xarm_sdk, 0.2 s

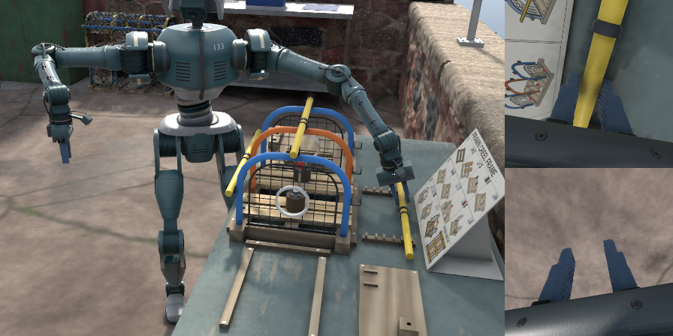R 264 -463 121, 2 0 -100, 100 -4 2, 34. L 553 595 22, 14 34 -93, -35 -86 -36, 23. Base. Camera 1898 -184 826, -88 18 -43, 20 98 2
right.set_servo_cartesian([263.6, -462.5, 120.7, 179.1, 0.1, 87.7])
right.set_gripper_position(262)
left.set_servo_cartesian([552.7, 595.0, 22.1, -158.7, -0.2, -22.3])
left.set_gripper_position(181)
base.move(0.0, 0.0, 0.0)

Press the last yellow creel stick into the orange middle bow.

right.set_servo_cartesian([263.5, -462.4, 120.9, 179.1, 0.1, 87.7])
left.set_servo_cartesian([552.3, 595.1, 22.2, -158.7, -0.2, -22.2])
left.set_gripper_position(0)
base.move(0.0, 0.1, 0.0)
